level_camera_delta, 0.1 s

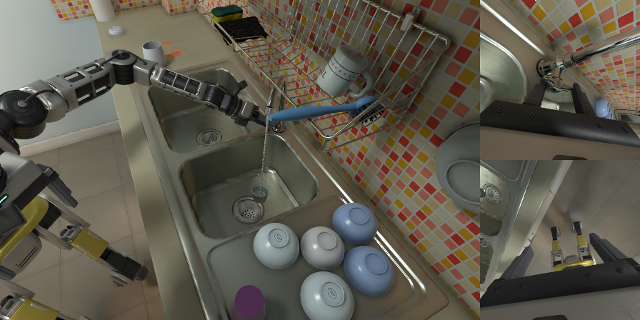R -307 372 171, 0 100 0, -35 0 -94, 110. L 96 601 668, 87 48 -6, 32 -65 -69, 48. Camera 1524, 0 76 64, 100 1 0

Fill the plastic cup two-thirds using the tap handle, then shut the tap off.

R500500500 L500499500500500500490
